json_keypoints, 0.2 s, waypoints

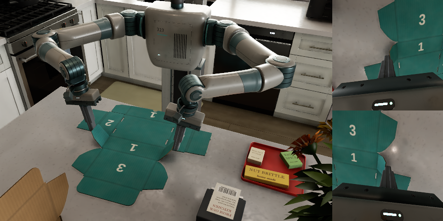R 645 -171 54, 0 16 -99, 0 -99 -16, 0. L 645 174 54, 0 -17 -99, 0 -99 17, 0. Base. Camera 1457 385 808, -78 -24 -58, -30 95 1
{"right": {"points": [644.4, -190.4, 172.9, 645.0, -161.2, 56.1, 644.9, -181.0, 52.9]}, "left": {"points": [645.6, 194.1, 172.4, 645.5, 163.8, 55.8, 645.5, 183.5, 52.4]}, "base": [0.0, 0.0, 0.000]}

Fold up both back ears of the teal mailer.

{"right": {"points": [645.4, -134.8, 181.5, 645.9, -108.9, 63.9, 645.8, -128.7, 61.2]}, "left": {"points": [645.5, 137.3, 181.7, 645.6, 110.7, 64.2, 645.6, 130.9, 61.4]}, "base": [-0.3, 0.7, 0.000]}
